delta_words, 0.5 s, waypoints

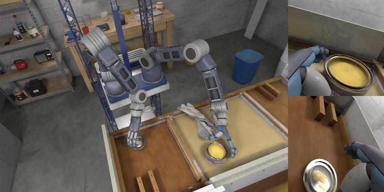R -129 810 541, 2 100 -8, -33 -7 -94, 81, tips 13 -31 89, 18 110 90, 3 111 91, -11 111 88. L 252 824 447, -67 44 -60, -67 0 74, 81, tips 12 31 88, 18 -110 90, 3 -110 91, -11 -111 88. Camera 1842, -9 69 72, 99 12 0

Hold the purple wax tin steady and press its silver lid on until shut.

R left 1 down 10 near 2 tipaway 2 tipright 1t500500500i500500501m500500500r500501501 L left 6 down 5 near 4 tipaway 0t501499502i502501501m500500500r500500501
